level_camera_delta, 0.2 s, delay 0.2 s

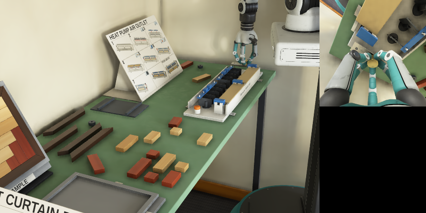R 383 625 1960, 0 100 0, -71 0 70, 22, tips 0 -18 146, 17 -6 146, 11 16 146, -12 16 146, -18 -7 146. Base. Camera 688, -1 40 92, 100 3 0

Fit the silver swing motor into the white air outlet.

R500503501500499500486t500512494i485506492m488486489r512484489l517506490 B500500500
